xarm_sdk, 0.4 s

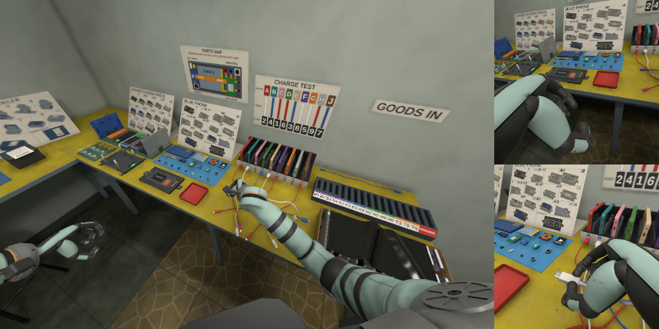R 537 -67 928, 38 57 -72, 83 -55 0, 3, tips 15 28 91, 16 48 93, 6 38 52. L 375 291 1014, 2 -57 -82, -100 -4 0, 14, tips 14 -21 90, 14 -58 92, 5 -36 62. Base. Head -15 39. Camera 103 -20 1455, 72 -20 -67, -25 -97 2
right.set_servo_cartesian([536.6, -66.6, 927.6, 179.9, -43.7, 56.4])
right.set_gripper_position(27)
right.move_thumb(14.5, 28.0, 90.8)
right.move_index(15.5, 48.3, 92.7)
right.move_middle(5.6, 38.1, 52.0)
left.set_servo_cartesian([374.6, 290.6, 1013.6, 179.8, -35.0, -87.5])
left.set_gripper_position(142)
left.move_thumb(14.2, -21.0, 90.3)
left.move_index(14.1, -58.0, 91.7)
left.move_middle(5.5, -36.2, 62.5)
base.move(0.0, 0.0, 0.0)
head.move(-14.7, 38.7)

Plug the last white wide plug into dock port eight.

right.set_servo_cartesian([563.3, -36.6, 853.5, 179.6, -38.3, 52.4])
right.set_gripper_position(0)
right.move_thumb(16.9, 46.8, 79.7)
right.move_index(19.2, 30.2, 79.6)
right.move_middle(5.6, 38.1, 51.9)
left.set_servo_cartesian([374.8, 290.1, 1013.7, 179.8, -35.0, -87.5])
left.set_gripper_position(147)
left.move_thumb(14.3, -21.0, 90.3)
left.move_index(14.0, -58.3, 91.8)
left.move_middle(5.5, -36.2, 62.6)
base.move(0.2, 0.1, 0.0)
head.move(-14.9, 38.7)
